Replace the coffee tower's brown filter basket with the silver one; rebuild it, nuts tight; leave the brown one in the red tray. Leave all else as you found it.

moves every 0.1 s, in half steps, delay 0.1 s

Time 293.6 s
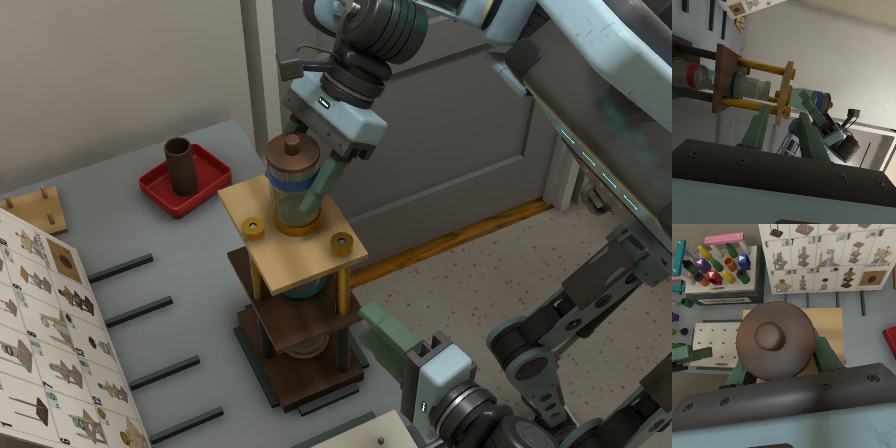C549 R487685424452579462438500578056e498659519 L509697391437500578500400501036e612715319

hold
hold
R500500500500500500524
hold
hold
hold
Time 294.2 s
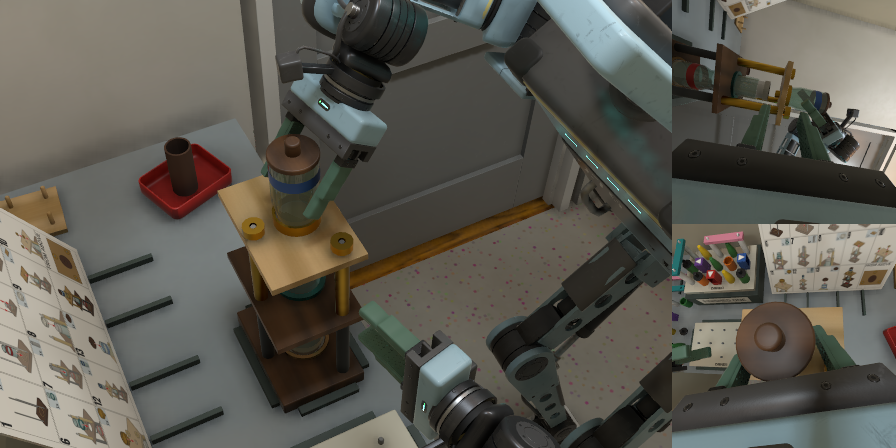C549 R487685424452579462438500578080e498660519 L509697391437500578500400501036e612715319

R507488504
R520468515
R530450531
R533436547e521466532
R521440564
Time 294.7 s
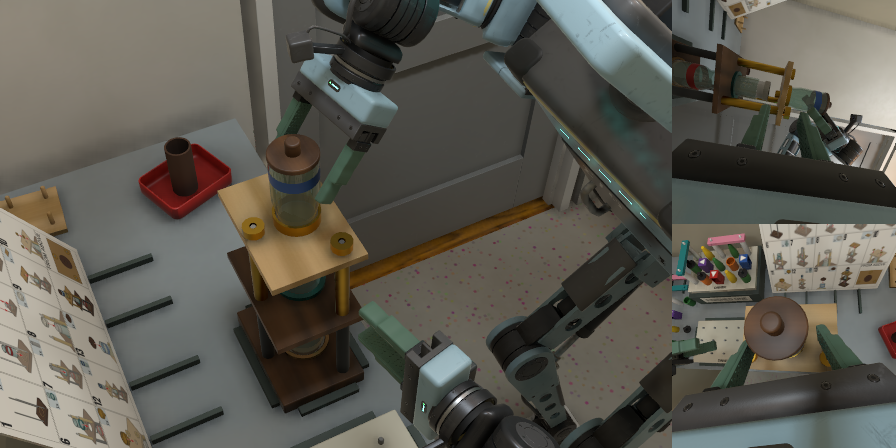C549 R491679427452579462438500578080e500657521 L509697391437500578500400501036e612715319

R500452580
R486468580
R487480563
R492490537
R495496515
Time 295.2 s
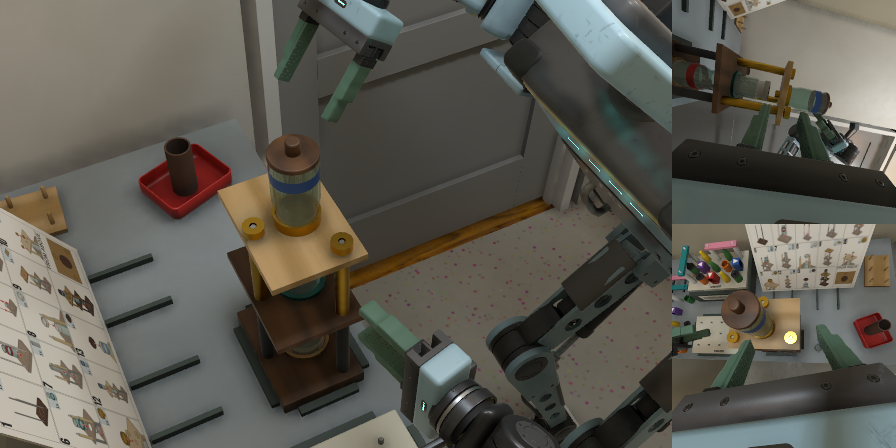C549 R491667448452579462438500578080e505656538 L509697391437500578500400501036e612715319

hold
hold
hold
hold
hold
